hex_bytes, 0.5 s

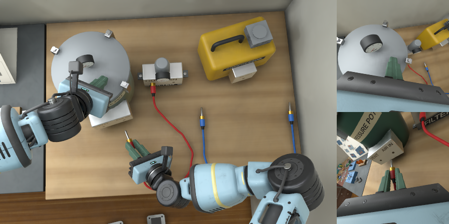R -108 1022 79, -58 50 64, 81 48 34, 14. L -167 846 227, 25 77 58, 92 0 -39, 0. Base. Camera 1090, 0 98 17, 100 0 0

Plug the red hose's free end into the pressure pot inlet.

81D8518797648888A2FEE7D58018387F87EF7F8FFF800800800
